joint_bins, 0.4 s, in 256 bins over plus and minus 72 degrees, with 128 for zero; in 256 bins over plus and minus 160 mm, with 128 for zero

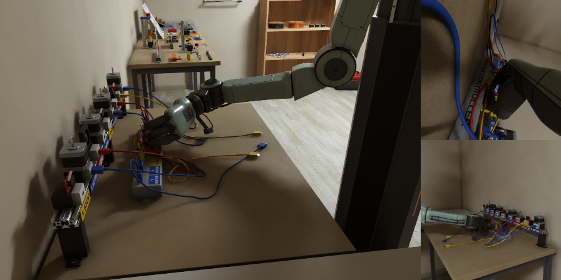R joints 42 5 75 83 -60 -165, 621 -215 51, 89 -29 -35, 36 92 15, 0, tips 21 43 128, 24 70 130, 8 51 85, -13 49 76. Torso joints 716. Base. Camera 834 571 434, -42 -80 -43, -88 47 -1

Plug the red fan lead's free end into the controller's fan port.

126 126 138 116 130 134 11 128 128 128 128 130 128 127 130 129 128 128 129 128 128 128 128
